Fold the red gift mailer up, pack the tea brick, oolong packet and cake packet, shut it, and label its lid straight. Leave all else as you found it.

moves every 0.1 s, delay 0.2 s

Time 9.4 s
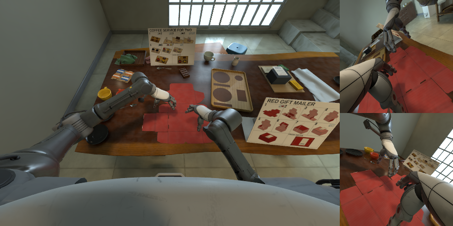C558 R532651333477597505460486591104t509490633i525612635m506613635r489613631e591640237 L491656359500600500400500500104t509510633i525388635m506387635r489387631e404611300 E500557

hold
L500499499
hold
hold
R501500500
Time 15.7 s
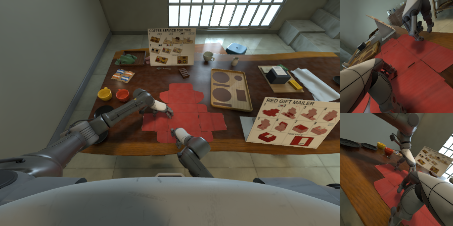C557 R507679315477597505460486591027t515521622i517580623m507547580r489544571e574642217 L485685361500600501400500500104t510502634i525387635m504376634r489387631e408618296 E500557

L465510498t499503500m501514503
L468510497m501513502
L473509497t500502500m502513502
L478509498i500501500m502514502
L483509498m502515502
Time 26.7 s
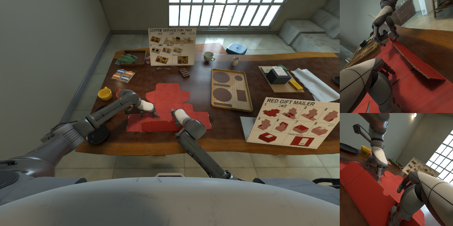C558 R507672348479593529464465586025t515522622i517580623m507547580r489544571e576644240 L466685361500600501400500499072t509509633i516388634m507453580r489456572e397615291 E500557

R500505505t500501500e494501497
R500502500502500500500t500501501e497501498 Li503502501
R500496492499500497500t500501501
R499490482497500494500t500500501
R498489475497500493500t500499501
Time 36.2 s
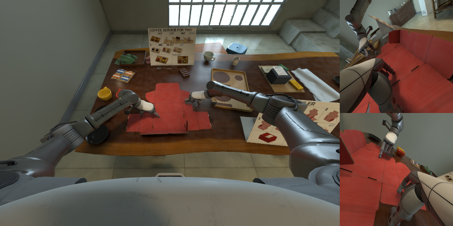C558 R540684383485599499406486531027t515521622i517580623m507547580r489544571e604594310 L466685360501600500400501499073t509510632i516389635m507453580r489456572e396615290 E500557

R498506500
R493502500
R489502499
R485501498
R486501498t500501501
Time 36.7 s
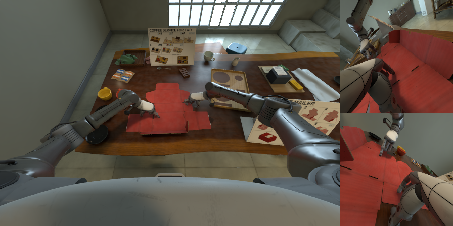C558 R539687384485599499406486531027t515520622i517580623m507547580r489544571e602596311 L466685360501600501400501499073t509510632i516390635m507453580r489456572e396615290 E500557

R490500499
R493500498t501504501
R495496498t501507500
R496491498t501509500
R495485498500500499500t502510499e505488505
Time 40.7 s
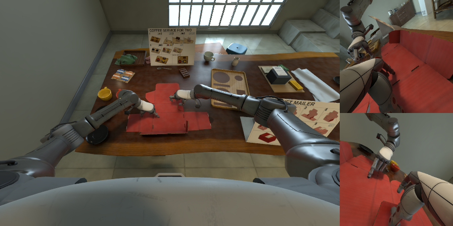C558 R509675382464593512412463528027t515521622i517580623m507547580r489544571e599598311 L466685360501600500400501499073t509510632i516390635m507453580r489456572e396615290 E500557

R493512499502500506500
R495511499502500504500
hold
R500500499500500500500t500500501
R503492500499499496500t500499501
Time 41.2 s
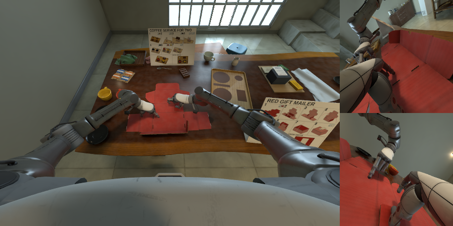C558 R505682382454587515417451526025t515523621i517580623m507547580r489544571e591611304 L466685360501600500400501499073t509510632i516390635m507453580r489456572e396615290 E500557

R507485500498497492500
R512482500498496490500
R516484500497495490500t500499500e514469518
R518488500497495489500t500498500e510471517
R520492500497495488500t500499500e506475514
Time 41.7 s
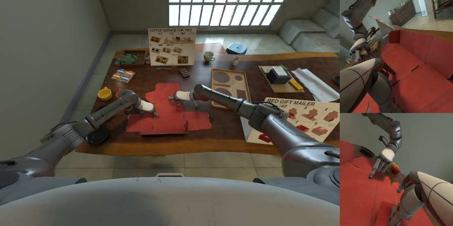C558 R509676382463592511411462524026t515522622i517580623m507547580r489544571e596604308 L466685360501600500400501499073t509510632i516390635m507453580r489456572e396615290 E500557

R522497500497495488500e503480511
R521499500497495489500
R514500500498497493500
hold
hold
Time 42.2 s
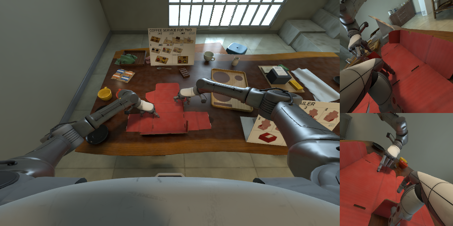C558 R520674382482598504403481517027t515521622i517580623m507547580r489544571e600591315 L466685360501600500400501499073t509510632i516390635m507453580r489456572e396615290 E500557

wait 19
Li502512503
hold
hold
hold
hold
hold
hold
hold
hold
hold
hold
hold
hold
hold
R501500490500498499500t500499500i500501500 L498492495t501494502i501513503
R503500482500497497500t499496502i499504502 L498478493499500501500t501490502i500509501
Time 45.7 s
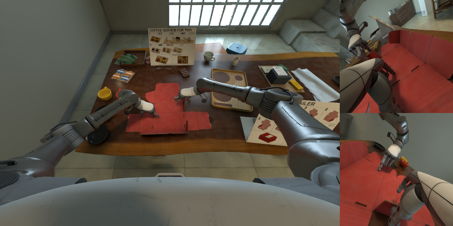C558 R521674382483598503403482516027t515521622i517580623m507547580r489544571e600590315 L466685360501600500400501499073t509510632i516390635m507453580r489456572e396615290 E500557

R505499478500496496500t498493506i499508506 L497476494499495498500t502490501i499504499
R505498477499496497500t498490508i500509508 L495483493498489496500t502490500i499502498
R504499479499496497500t497487509i501508509 L490490490496485494500t502490499i500506498e489507478
R504499482500496496500t497487506i500509506e505493501 L486493488496483493500t502490495i500509495
R504500483500496496500t498490503i500510504e504492501 L483495486496482492500t503490492i500510492
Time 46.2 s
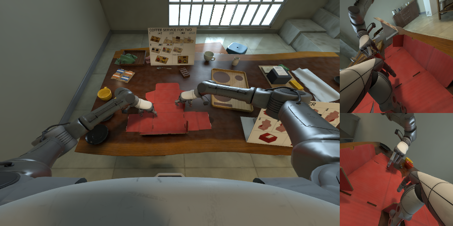C558 R523674373487599502402487511038t513514628i516588629m507547580r489544571e606588313 L465677357504600499400504491055t511498634i516401636m507453580r489456572e391614286 E500557

R504500484499496497500t499492501i500512501 L480495484497483492500t503490490i500510490
R503500485499495497500t499492500i500511500 L479496482497483493500t502492493i500507494
R503500487500495497500t498490499i500511499 L480497482497482493500t501490499i501509499m500500498r500500498
R503500489500496496500t499492499 L482497482496482492500t499503502i499499499m500501500r500500499
R503501490499497496500 L483498481496483492500t500502498i500501498
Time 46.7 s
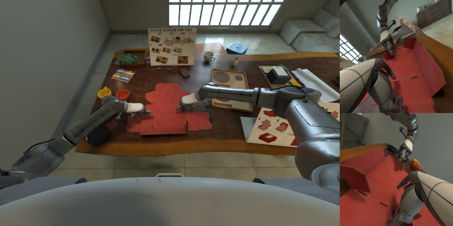C558 R525675365493600501400493504063t510498634i516606636m507547580r489544571e609584313 L456674350518598495410515460031t514482624i517417625m507453580r489456572e382618268 E500557

R503502492499497498500 L486499481497483493500t500502497m500500501r500500501
R503503495500497498500 L490500482497483493500t501497497
R503503496 L494500481497483492500t500494500i501507498m500500499r500500499
R502503496500499499500 L496501480497483492500t500487499i502514496m500500497r500500497
R502506496500499499500 L498502479497482492500t500499500i500499500m500500501r500500501
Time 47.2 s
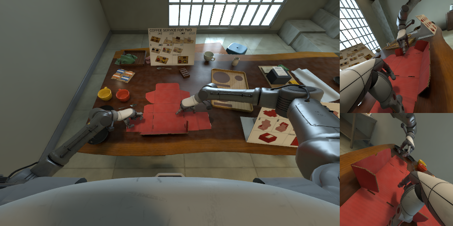C558 R527676361499600500400499497073t509490633i516611635m507547580r489544571e610583313 L449673341533594497430522432028t515481622i517420623m507453580r489456571e378621247 E500557

R502510497 L500504478496482492500t500503500m500500501r500500501
R502512497 L502505480496483493500m500500502r500500502
R502511498 L504505483497483493500
R501510499 L506506487497484493500e537518467
R501509499 L509508491498487494500
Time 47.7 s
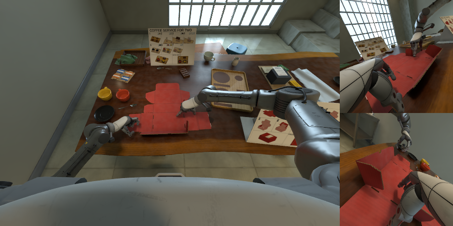C558 R528680360500600500400500496073t509490633i516611635m507547580r489544571e609586313 L448674331546589504459525412025t515478622i517421623m507453580r489456571e386627225 E500557

R500508499 L515510495499492497500
R500508499 L520514496
R500509499 L525517498
R500509499e495504501 L526518500
L516511501
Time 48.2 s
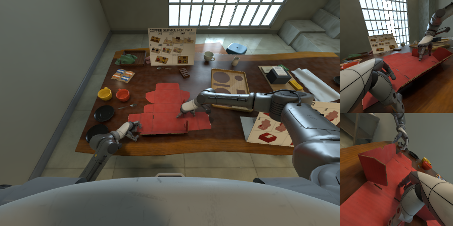C558 R528685360500600500400500496073t509490633i516611635m507547580r489544571e607589312 L454679327552585510479525405026t515479622i517420623m507453580r489456571e403634213 E500557

L506504501
Rt500502501
hold
L499499501
Rt500503501i500502499 L497497508499503500500
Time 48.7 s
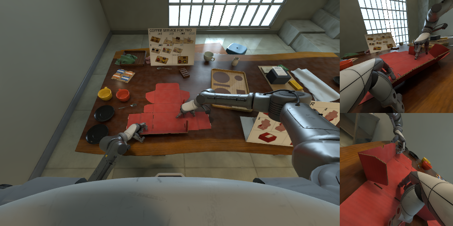C557 R528685360499600501400499496075t509488633i516611635m507547580r489544571e607589313 L461684328552585510479525406026t515479622i517420623m507453580r489456571e409637215 E500557

L496495515499507501500
L498493519499510502500
L501492520499511502500
Ri500503499 L505490520499514503500
Rt500504501 L507489518499517503500
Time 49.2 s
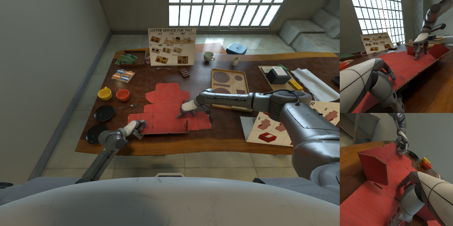C557 R528685360499600501400499496074t509489633i516611635m507547580r489544571e607589313 L460683333552586505470523408026t515479622i517420623m507453580r489456571e402636224 E500557

Ri501504499 L509489516498519503500
L510490514498519504500e485486550
L513491512498519504500e493487548
Rt501505502 L516492510498519503500e498488546
Ri500502499 L517494508498520503500
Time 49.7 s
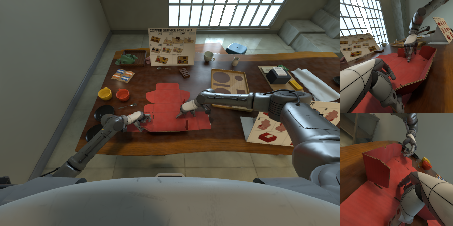C558 R528685360500600501400500496075t509489633i517612634m507547580r489544571e607589313 L464678341545589488442519421027t515480623i517420623m507453580r489456571e391630249 E500557

L517495506498520504500t501498499
L518496504498519504500
L519496502498519504500
Ri499501500 L520498499498519504500
L520499497498519504500
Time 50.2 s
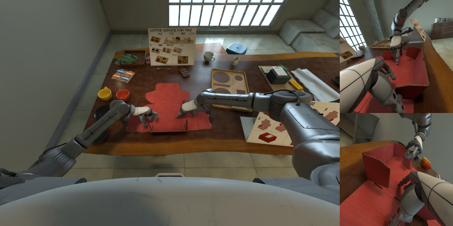C558 R528685360500600501400500496075t509490633i517613634m507547580r489544571e607589313 L472676344532590471417512445027t515480622i517420623m507453580r489456571e392624271 E500557

L521499495498519504500t501498500
L521500493498519504500
Ri499500500 L521501490498518503500
L520503487499516503500
L518505486499512503500
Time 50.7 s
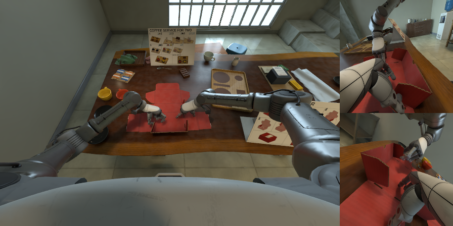C558 R528685360500600501400500496074t509490633i516613634m507547580r489544571e607589313 L482676341513591460403504478026t515479622i517420623m507453580r489456571e401620288 E500557

L515505487499507502500
L511506488
L509506489500501500500
L506506490
Ri500499500 L504506491
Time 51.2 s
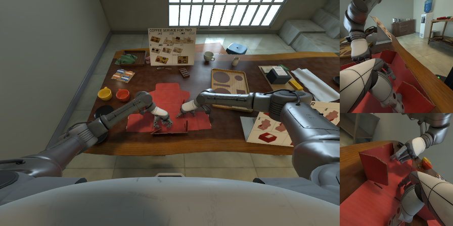C558 R528685360500600501400500496074t509490633i516613634m507547580r489544571e607589313 L490678335501590457400500496025t515478622i517420623m507453580r489456571e408620293 E500557

Rt501505501 L502504494
L500501499
L497496505t500500501
Rt501506502i500498501 L492491511
L487489513500499499500
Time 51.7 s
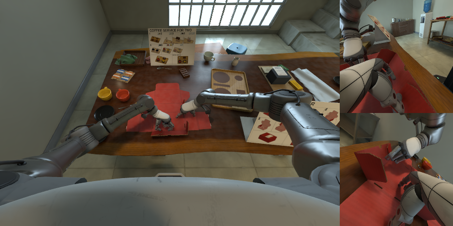C558 R528685360500600501400500496075t509489633i516613634m507547580r489544571e607589313 L492681331501590457400500497025t515478622i517420623m507453580r489456571e409622291 E500557

L484490513500497499500t500501500
Ri500498500 L481492512500495499500
L479494510500494499500
L477496507501492498500
Ri500497501 L476498504501491498500
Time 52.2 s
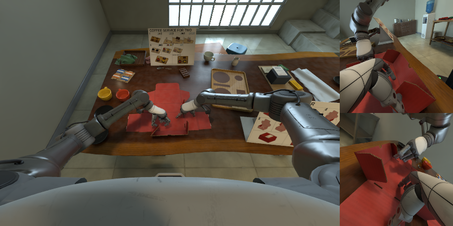C558 R528685360500600501400500496074t509490633i516613634m507547580r489544571e607589313 L485676338504591458400501493026t515478622i517420623m507453580r489456571e404619292 E500557

Ri500496501 L479500505503491499500
Ri500494502 L483502511505494501500
Ri500492502 L491504524507497503500
Rt501507502i500490503 L495507535509499504500
Ri500489503 L493506532511499503500
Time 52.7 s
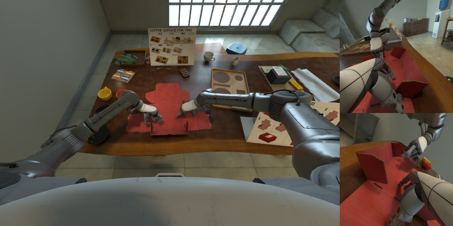C558 R528685360500600501400500496075t509489633i516613633m507547580r489544571e607589313 L474675342511592463402503479026t515479622i517420623m507453580r489456571e396618286 E500557

Ri500487504 L485504521512498502500
Ri500486503 L470502508514496500500
Ri500486503 L457501500515494498500
Rt501508502 L451501496514493497500
L452502494512493497500
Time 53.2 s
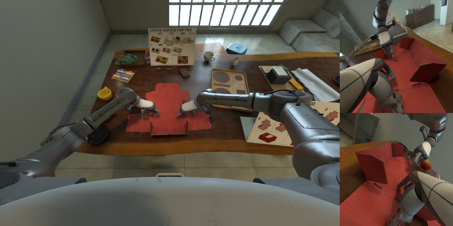C558 R528685360499600501400499496074t509489633i516611635m507547580r489544571e607589312 L466678355509598482403504475026t515479622i517420623m507453580r489456571e394617286 E500557

L454505493507494498500
Rt501510503 L455507492502496498500
L456511491500496499500
Rt501511503i501487503 L460512491499496499500
L475508494
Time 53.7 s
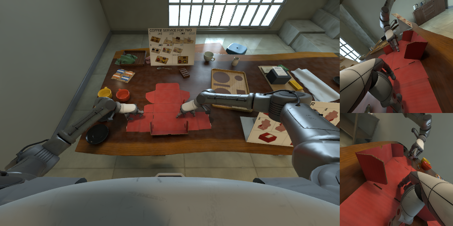C558 R528685360499600501400499496075t508488632i516610635m507547580r489544571e607589313 L441680354514599500407513466026t515479622i517420623m507453580r489456571e379615268 E500557

hold
Rt501511503 L500499500
hold
R502508498t502511503i501487503
Rt502512503
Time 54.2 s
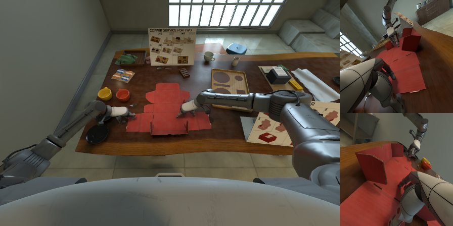C558 R528685360499600501400499496074t509489633i516611635m507547580r489544571e607589313 L430683351515599500408514462026t515479622i517420623m507453580r489456571e376614264 E500557

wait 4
Rt502511503
hold
Rt502510502
hold
Rt501510502
Rt501509502
Rt501508502 L501504499
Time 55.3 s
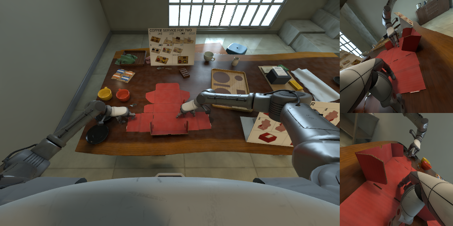C558 R528685360499600501400499496074t509489632i517611635m507547580r489544571e607589313 L430683351515599500408514463026t515479622i517420623m507453580r489456571e376614264 E500557

Rt501507502 L500510499
Rt501506501 L499512499500499500500
L500509499
L504504499
L510502500
